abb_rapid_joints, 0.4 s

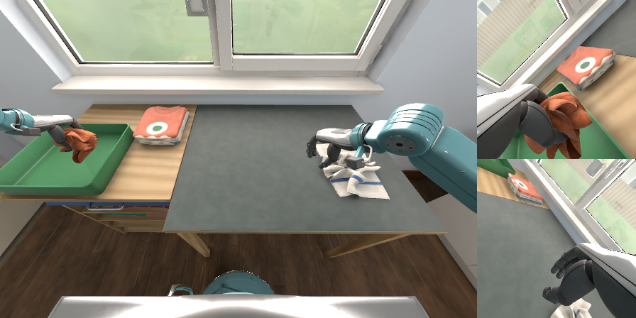R joints 46 59 -33 129 55 -78 31, 470 -239 913, 0 0 -100, 93 38 0, 30, tips 15 24 125, 21 69 125, 4 69 125. L joints 90 79 -86 79 91 -46 -1, 550 540 900, 0 -1 -100, -100 2 0, 19, tips 15 -25 124, 21 -58 125, 4 -59 125. Torso joints 244. Base. Head 0 52. Camera 170 0 1292, 62 0 -78, 0 -100 0
T_ROB_R: MoveAbsJ [46.2,59.2,-33.5,129.5,55.0,-78.2,31.0], vmax, fine, tool0;
T_ROB_R: g_MoveTo 30.0;
T_ROB_R: Set_thumb [15.0,24.4,124.6];
T_ROB_R: Set_index [21.2,69.3,125.3];
T_ROB_R: Set_middle [4.0,69.5,125.3];
T_ROB_L: MoveAbsJ [89.6,78.8,-85.8,79.0,90.7,-46.5,-1.4], vmax, fine, tool0;
T_ROB_L: g_MoveTo 18.6;
T_ROB_L: Set_thumb [14.8,-25.1,124.2];
T_ROB_L: Set_index [20.5,-58.2,125.1];
T_ROB_L: Set_middle [3.9,-59.1,124.9];
Set_torso [244.3];
Set_base [0.0,0.0,0.0];
Set_head [0.0,51.6];

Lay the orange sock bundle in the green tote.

T_ROB_R: MoveAbsJ [46.0,59.2,-33.6,129.3,54.9,-78.0,30.9], vmax, fine, tool0;
T_ROB_R: g_MoveTo 30.2;
T_ROB_R: Set_thumb [15.1,24.1,124.7];
T_ROB_R: Set_index [21.2,69.5,125.3];
T_ROB_R: Set_middle [4.0,69.5,125.7];
T_ROB_L: MoveAbsJ [82.6,71.2,-86.8,54.4,109.7,-41.3,-26.9], vmax, fine, tool0;
T_ROB_L: g_MoveTo 16.2;
T_ROB_L: Set_thumb [15.1,-27.0,123.9];
T_ROB_L: Set_index [20.5,-56.5,124.1];
T_ROB_L: Set_middle [3.9,-59.2,124.5];
Set_torso [245.6];
Set_head [0.2,51.6];
